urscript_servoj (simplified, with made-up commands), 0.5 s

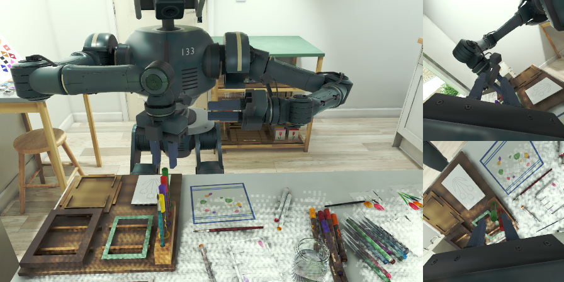R joints 97 14 -88 95 -82 94 -74, 420 6 188, -1 0 -100, 43 90 0, 34. L joints 49 71 -50 118 164 -48 43, 382 124 301, 0 -100 1, -56 -1 -83, 34. Torso joints 309. Base. Camera 1084 93 601, -88 4 -48, 4 100 0
right: servoj([1.6986, 0.2493, -1.5273, 1.6504, -1.4351, 1.6347, -1.2837])
right: rq_move(175)
left: servoj([0.8579, 1.2362, -0.8677, 2.0569, 2.8637, -0.8457, 0.7465])
left: rq_move(176)
set_torso([0.309])
set_base([0.000, 0.000, 0.0000])

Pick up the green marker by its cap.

right: servoj([1.6379, 0.2523, -1.5731, 1.6551, -1.4990, 1.5793, -1.2888])
set_base([0.000, 0.000, 0.0001])
